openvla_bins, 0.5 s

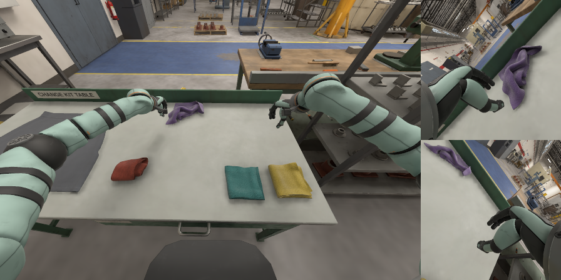R 253 -74 548, 0 65 76, -17 -74 64, 40, tips 13 13 104, 18 65 105, 4 66 105. L -234 -146 705, 1 44 90, -5 90 -44, 37, tips 13 -15 104, 17 -64 105, 3 -65 105. Base. Head 0 42. Camera 752, 0 -65 -76

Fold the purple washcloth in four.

128 128 128 128 128 128 126 128 128 128 128 128 128 128 128 128 131 129 165 125 131 131 108 128 127 129 128 129 128 128 129 128 128 128 128 128 128
